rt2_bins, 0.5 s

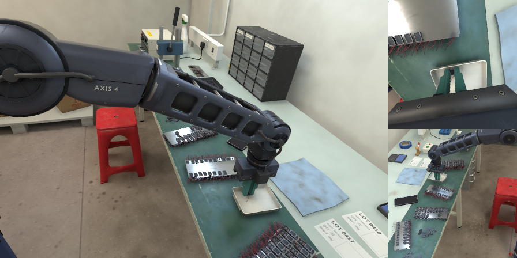R 772 684 770, 0 0 -100, 76 65 0, 11. Camera 784 167 1305, -31 76 -57, 90 43 9

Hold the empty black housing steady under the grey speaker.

0 82 147 174 128 128 129 236
